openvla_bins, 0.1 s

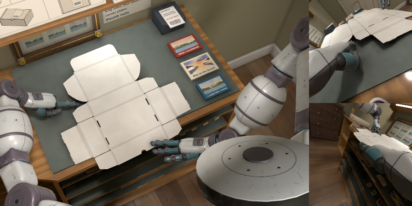R 108 230 1603, -28 56 78, -93 -35 -8, 34, tips 72 128 92, 37 174 124, 6 191 124. L -427 54 1640, -3 52 86, -89 38 -26, 0, tips 37 -102 107, 38 -177 119, 7 -50 80. Base. Camera 2261, 3 -52 -85

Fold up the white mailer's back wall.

128 128 128 128 128 128 72 128 128 128 128 128 128 128 128 128 136 125 131 128 128 128 0 128 128 128 128 128 128 128 128 128 128 128 128
